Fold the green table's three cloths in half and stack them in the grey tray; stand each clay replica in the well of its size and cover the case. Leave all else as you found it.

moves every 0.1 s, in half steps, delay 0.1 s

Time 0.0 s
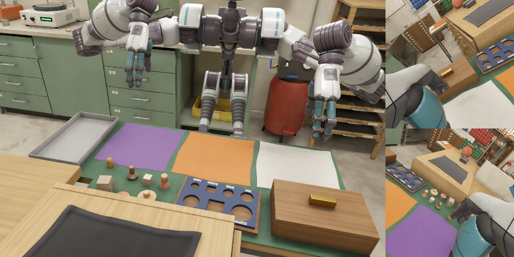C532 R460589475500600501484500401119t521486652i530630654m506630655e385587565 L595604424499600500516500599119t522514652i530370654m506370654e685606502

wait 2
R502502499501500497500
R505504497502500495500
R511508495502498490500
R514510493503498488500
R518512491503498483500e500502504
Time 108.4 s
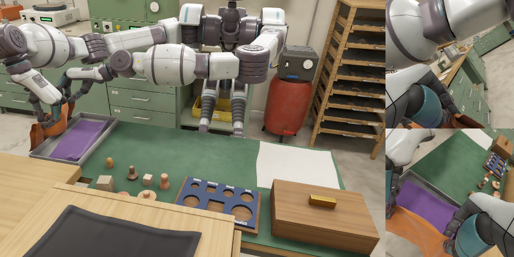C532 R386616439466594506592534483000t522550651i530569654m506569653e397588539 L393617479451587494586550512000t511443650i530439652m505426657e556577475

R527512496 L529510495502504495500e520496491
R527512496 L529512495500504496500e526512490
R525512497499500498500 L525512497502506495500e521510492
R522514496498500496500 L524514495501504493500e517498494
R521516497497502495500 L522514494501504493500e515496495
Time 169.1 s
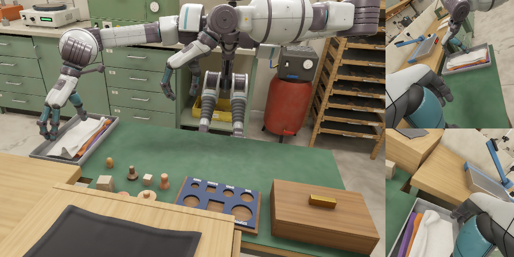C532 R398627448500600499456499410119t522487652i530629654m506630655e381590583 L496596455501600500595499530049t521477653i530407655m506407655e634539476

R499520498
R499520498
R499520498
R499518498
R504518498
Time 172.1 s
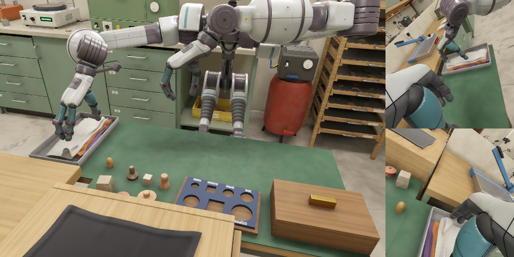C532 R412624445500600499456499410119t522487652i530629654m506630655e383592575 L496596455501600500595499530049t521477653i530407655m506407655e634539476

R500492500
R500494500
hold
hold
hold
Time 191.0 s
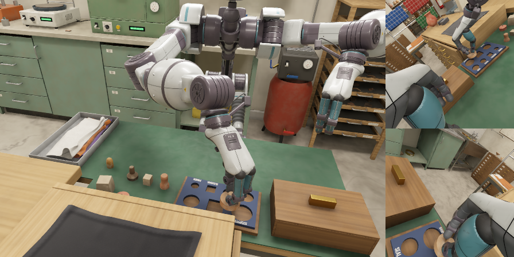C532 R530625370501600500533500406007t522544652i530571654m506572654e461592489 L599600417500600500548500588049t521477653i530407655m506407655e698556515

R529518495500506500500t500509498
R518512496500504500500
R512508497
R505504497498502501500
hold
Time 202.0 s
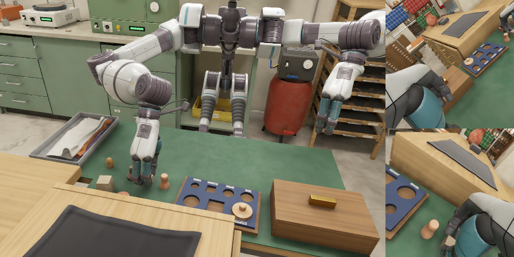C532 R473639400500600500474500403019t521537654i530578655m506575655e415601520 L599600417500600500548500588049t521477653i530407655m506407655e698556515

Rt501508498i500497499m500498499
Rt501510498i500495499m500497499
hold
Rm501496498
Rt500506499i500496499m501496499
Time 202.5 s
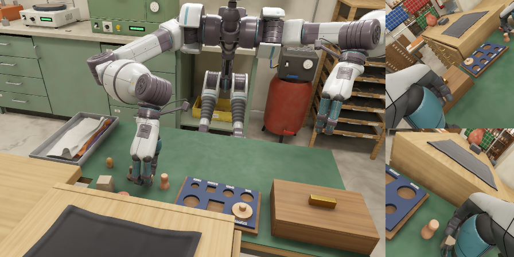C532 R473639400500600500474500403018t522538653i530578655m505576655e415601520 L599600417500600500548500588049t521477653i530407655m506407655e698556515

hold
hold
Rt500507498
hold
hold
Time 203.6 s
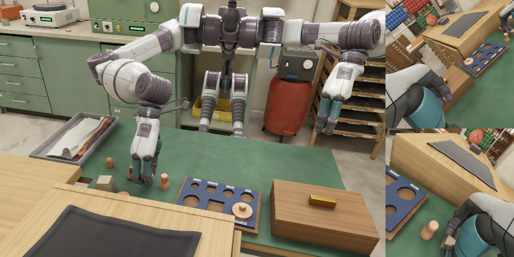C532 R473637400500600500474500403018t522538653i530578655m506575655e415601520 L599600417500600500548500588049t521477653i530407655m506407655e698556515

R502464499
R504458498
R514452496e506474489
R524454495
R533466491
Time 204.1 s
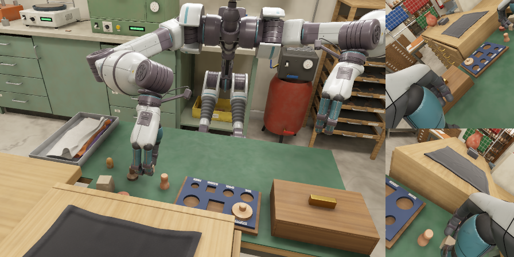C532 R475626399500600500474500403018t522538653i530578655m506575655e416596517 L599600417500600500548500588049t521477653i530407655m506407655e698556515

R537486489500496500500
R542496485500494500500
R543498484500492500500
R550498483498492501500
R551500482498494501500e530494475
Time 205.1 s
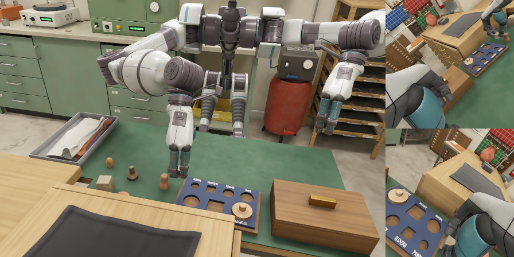C532 R500624392500600500485500401018t522538653i530578655m506575655e432595504 L599600417500600500548500588049t521477653i530407655m506407655e698556515

R551506491e530498479
R551512491
R549516492
R546520494
R539522495
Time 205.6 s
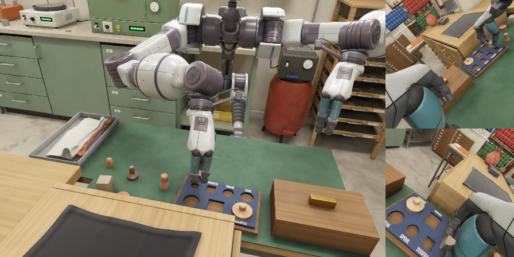C532 R513627389499600499485499401018t522538653i530578655m506575655e440596499 L599600417500600500548500588049t521477653i530407655m506407655e698556515

R531522494
R522520496
R514516498
R506510499
R502504499
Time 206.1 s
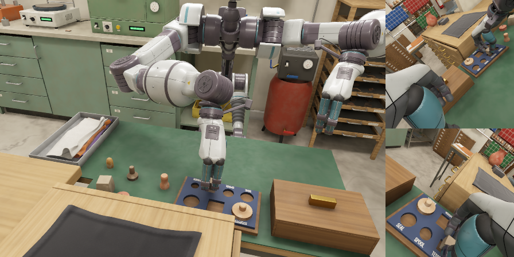C532 R518632388499600499485499401018t522538653i530578655m506575655e444598497 L599600417500600500548500588049t521477653i530407655m506407655e698556515

hold
hold
R500502500
R500504500
R500506500
R502506499
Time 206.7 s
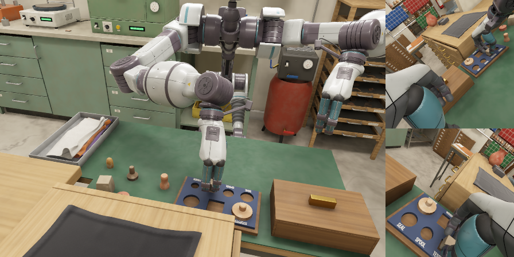C532 R518633388499600499485499401018t522538653i530578655m506575655e444599497 L599600417500600500548500588049t521477653i530407655m506407655e698556515

hold
hold
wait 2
R499504503
R501506502
R500506500
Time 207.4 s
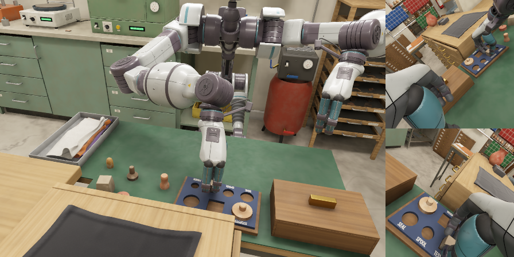C532 R519634389499600499485499401018t522538653i530578655m506575655e444599497 L599600417500600500548500588049t521477653i530407655m506407655e698556515

R500506500e498496501
R500506500
R500506500
R500506500
R500506500
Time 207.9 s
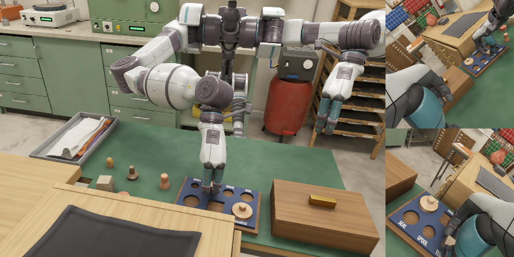C532 R519636388499600499485499401018t522538653i530578655m506575655e444600498 L599600417500600500548500588049t521477653i530407655m506407655e698556515

R500506500
hold
R500500500t500508498i500495498m500496498
hold
hold
hold
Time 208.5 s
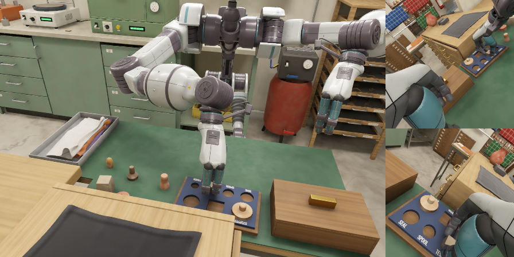C532 R519636388499600499485499401018t522538653i530578654m506575655e444600498 L599600417500600500548500588049t521477653i530407655m506407655e698556515

hold
hold
Rt500505499i500498499m500498499
Rt500501500i500499500m500499500
Rt500499500i500501500m500501500
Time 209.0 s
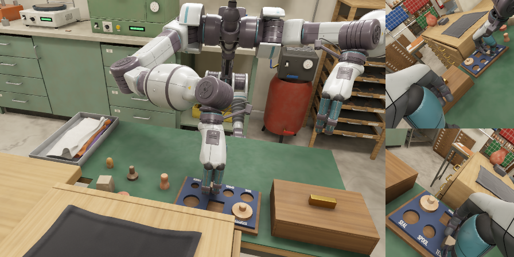C532 R519636388499600499485499401019t522537653i530578654m506576655e444600498 L599600417500600500548500588049t521477653i530407655m506407655e698556515

hold
Rt500499500i500501500m500501500
Rt500499500i500501500m500501500
Rt500496500i500504500m500504500
Rt500495500i500505500m500508500
Rt500497500m500506500
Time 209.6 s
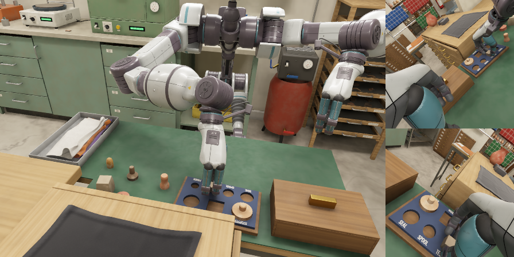C532 R519636388499600499485499401026t521534653i530582654m506579655e444600498 L599600417500600500548500588049t521477653i530407655m506407655e698556515

hold
hold
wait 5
R500494500
R500486500t500499500m500501500
R500474500t500495500i499504501m500505500
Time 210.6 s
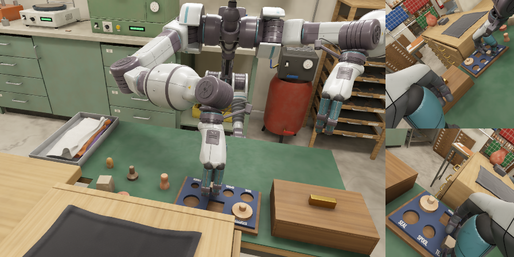C532 R519634388499600499485499401032t521532653i530584654m506584655e444599498 L599600417500600500548500588049t521477653i530407655m506407655e698556515

R496466502t500492500i499508501m500508500
R485462501t500492500i500508500m500507500
R468464502
R444468504
R427476505502498499500e454484524
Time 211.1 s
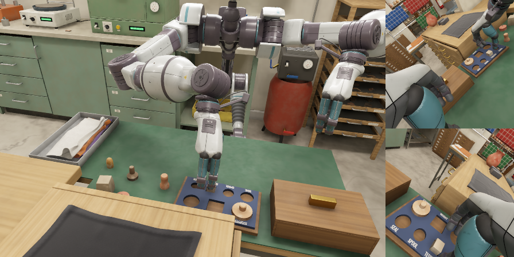C532 R514627389499600499485499401049t521523653i530593655m506593655e442596498 L599600417500600500548500588049t521477653i530407655m506407655e698556515

R422484504e451488527
R426490502500498500500e456494528
R430496502500496500500e458500529
R428496503500496500500e460498528
R428498503502494499500e461500530
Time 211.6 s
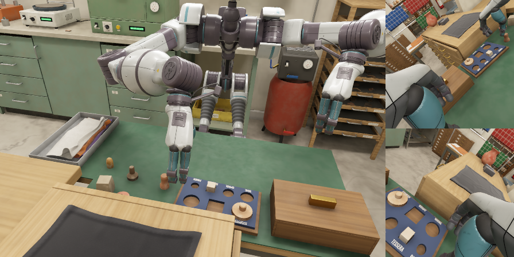C532 R493623390500600499488499401050t521523653i530593655m506593655e429594506 L599600417500600500548500588049t521477653i530407655m506407655e698556515

R428498501e464498528
R427498499500496500500
R428498498500494500500
R427500499500494500500
R428500501500496500500
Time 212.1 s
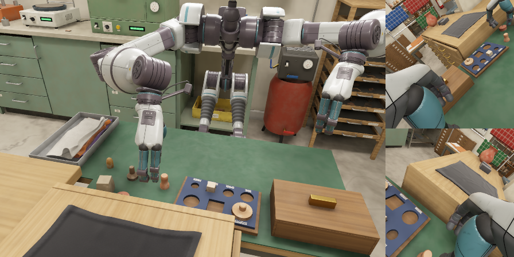C532 R475623390500600500493500400050t521523653i530593655m506593655e420594513 L599600417500600500548500588049t521477653i530407655m506407655e698556515

R427498499500496500500e472494524
R428498498500494500500e474492524
R430498497500494500500e477494522
R433500498502496499500
R437504499
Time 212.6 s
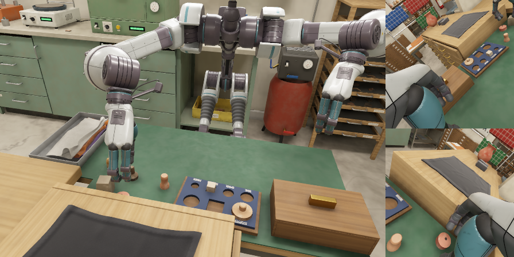C532 R456622390500600500497500400050t521523653i530593655m506593655e414593519 L599600417500600500548500588049t521477653i530407655m506407655e698556515

R442510499500498500500
R451516499
R462518498
R477518498
R487512500
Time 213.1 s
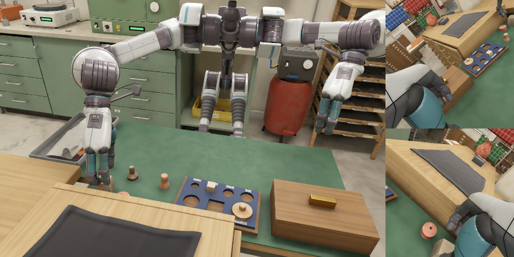C532 R445626389500600500498500400050t521523653i530593655m506593655e412595522 L599600417500600500548500588049t521477653i530407655m506407655e698556515

R494506501
hold
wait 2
R500502500
R498506501
R498510501
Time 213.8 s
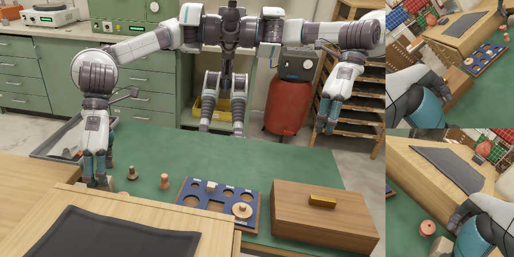C532 R444627389500600500498500400050t521523653i530593655m506593655e411596522 L599600417500600500548500588049t521477653i530407655m506407655e698556515

R498510501
R498512501
R498512501498500501500
R500512500
R501512502
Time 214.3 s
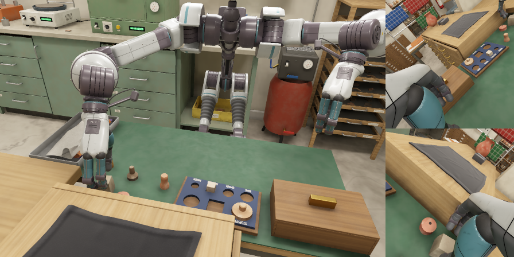C532 R444629390500600500498500400050t521523653i530593655m506593655e411597523 L599600417500600500548500588049t521477653i530407655m506407655e698556515

R501514502e496500502
R500514500
R500510500
R500510500
R500512500
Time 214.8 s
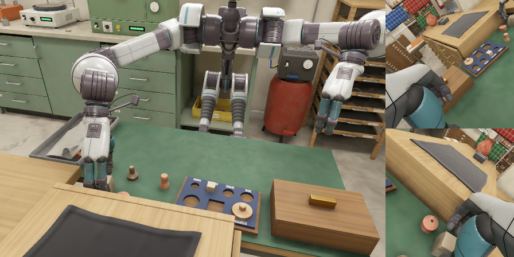C532 R444633390500600499498499400050t521523653i530593655m506593655e410598524 L599600417500600500548500588049t521477653i530407655m506407655e698556515

R500512500
hold
hold
hold
Rt500504500i500499500m500497499
Rt500507500i500495500m500494499
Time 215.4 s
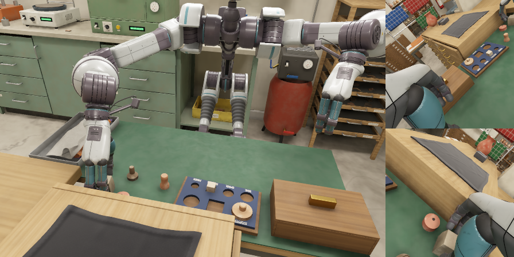C532 R444635390500600499498499400050t521523653i530593655m506593655e410598524 L599600417500600500548500588049t521477653i530407655m506407655e698556515

hold
Rt500505500i500495500m500495500
Rt500504500i500495500m500496500
Rt500504500i500495500m500496500
Rt500499500i500495500m500501500
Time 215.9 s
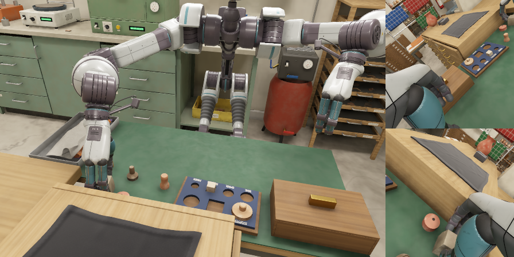C532 R444635390500600499498499400034t521531653i530586655m506586654e410598524 L599600417500600500548500588049t521477653i530407655m506407655e698556515

Rt500503499i500499500m500499500
Rt501509498i500497499m500498499
Rt501515497i499494498m500495499
Rt501515497i499492498
Ri500491498m500495499
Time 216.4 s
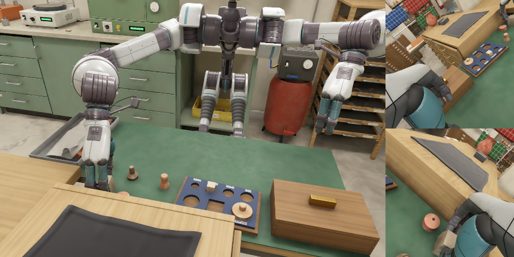C532 R444635390500600499498499400032t522532653i530585654m506585654e410598524 L599600417500600500548500588049t521477653i530407655m506407655e698556515

hold
hold
hold
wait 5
R500494500
R500488500
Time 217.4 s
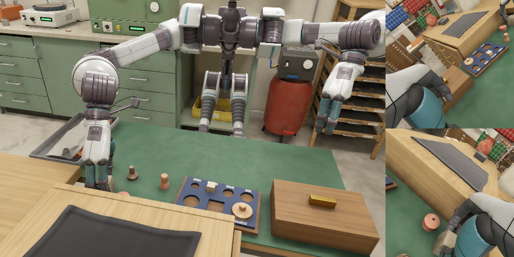C532 R444634390500600499498499400032t522532653i530584654m506585655e410598524 L599600417500600500548500588049t521477653i530407655m506407655e698556515

R501478502
R501470502
R505462502
R514460498
R534462493
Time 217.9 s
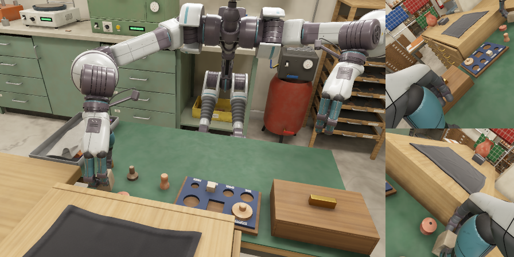C532 R445627390500600499498499400032t521532653i530584654m506585655e411596523 L599600417500600500548500588049t521477653i530407655m506407655e698556515

R551468487e521484475
R558480488500502500500e523486474
R558490488500506500500e525490473
R554496488500508500500e524494476
R558498486500508500500
